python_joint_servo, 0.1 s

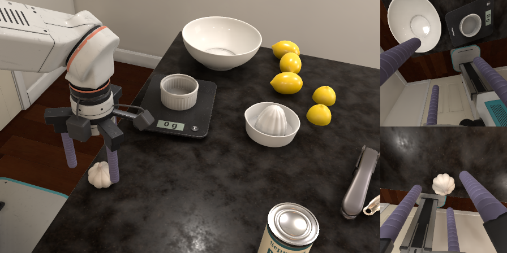R joints 128 33 47 111 -45 -74 26, 544 -132 57, 0 0 -100, 82 -57 0, 86. L joints 155 37 34 94 -12 -102 61, 579 281 298, 0 0 -100, 0 -100 0, 116. Torso joints 740. Camera 821 -586 602, -17 73 -66, 96 28 6
right.servo_j([2.228, 0.581, 0.827, 1.942, -0.783, -1.291, 0.451])
right.gripper.move(0.086)
left.servo_j([2.712, 0.651, 0.593, 1.639, -0.209, -1.788, 1.065])
left.gripper.move(0.116)
torso.move(0.740)

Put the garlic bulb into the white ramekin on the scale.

right.servo_j([2.182, 0.579, 0.819, 1.945, -0.844, -1.250, 0.460])
left.servo_j([2.712, 0.650, 0.593, 1.638, -0.208, -1.789, 1.065])
